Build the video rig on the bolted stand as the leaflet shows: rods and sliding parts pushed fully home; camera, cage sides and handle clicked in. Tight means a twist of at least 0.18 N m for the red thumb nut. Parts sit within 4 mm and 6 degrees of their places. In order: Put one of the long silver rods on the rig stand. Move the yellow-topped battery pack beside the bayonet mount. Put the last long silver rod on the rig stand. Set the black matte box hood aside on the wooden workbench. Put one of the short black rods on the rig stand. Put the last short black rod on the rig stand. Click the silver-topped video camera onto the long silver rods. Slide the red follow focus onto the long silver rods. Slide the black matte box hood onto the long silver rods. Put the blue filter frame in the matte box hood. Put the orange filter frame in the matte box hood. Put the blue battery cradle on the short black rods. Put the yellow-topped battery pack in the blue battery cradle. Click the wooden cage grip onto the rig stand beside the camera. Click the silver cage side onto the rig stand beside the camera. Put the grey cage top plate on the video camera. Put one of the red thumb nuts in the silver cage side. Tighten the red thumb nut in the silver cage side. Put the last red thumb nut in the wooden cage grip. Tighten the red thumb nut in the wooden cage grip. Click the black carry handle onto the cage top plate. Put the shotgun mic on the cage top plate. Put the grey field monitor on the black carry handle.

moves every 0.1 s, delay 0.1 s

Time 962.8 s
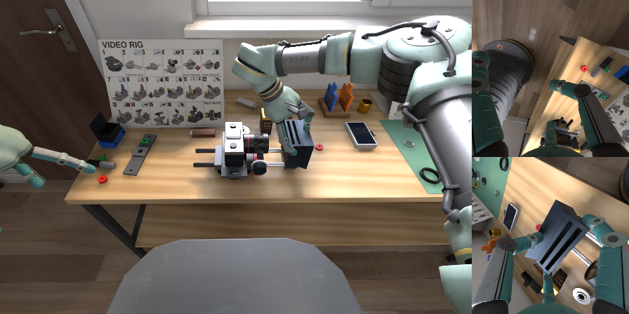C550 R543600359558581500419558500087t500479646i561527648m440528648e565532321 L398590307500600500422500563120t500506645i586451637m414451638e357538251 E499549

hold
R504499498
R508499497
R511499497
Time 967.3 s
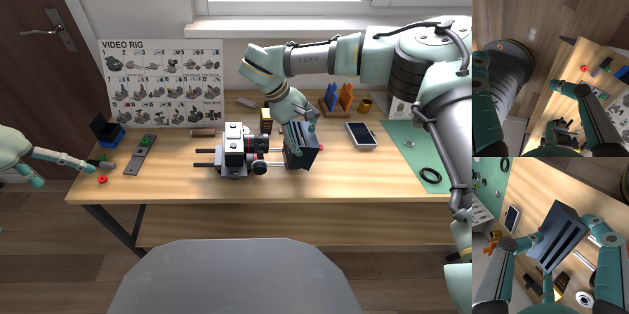C550 R546600359558581501419558501086t500479647i561527649m440528648e568532320 L398590307500600500422500563120t500506645i586451637m414451638e357538251 E499549

R495494500
R494496500
R496499499
R498500499
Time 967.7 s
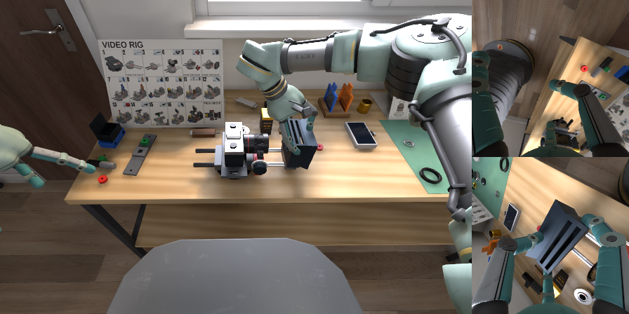C550 R544599359557582500418557500086t500479647i561526649m440528648e567531320 L398590307500600500422500563120t500506645i586451637m414451638e357538251 E499549

R500502498
R500502499
R500502499
R500502499
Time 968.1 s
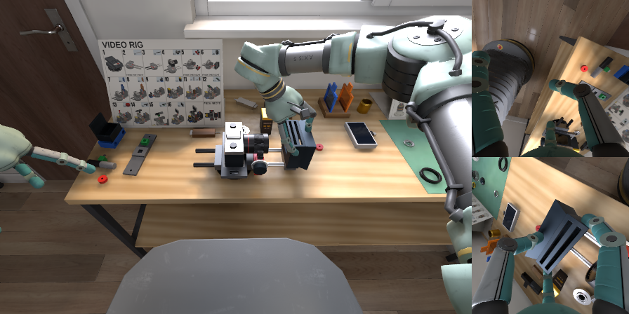C550 R544600359557582500418557500086t500479647i561526649m440528648e566532320 L398590307500600500422500563120t500506645i586451637m414451638e357538251 E499549

hold
R500500499
R499497499
R498495498
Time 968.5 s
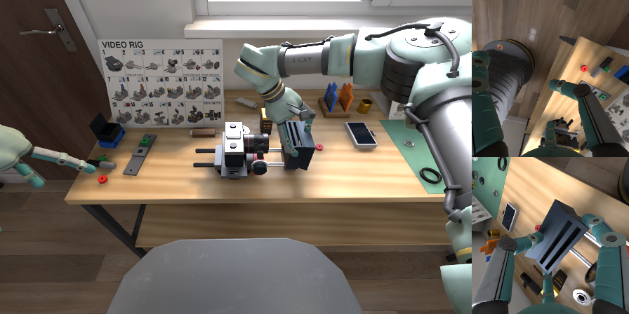C550 R543601359557582500418557500086t500479647i561526649m440528648e566533321 L398590307500600500422500563120t500506645i586451637m414451638e357538251 E499549

R498495498
R497497498
R498498499
Rt500501499i485496502
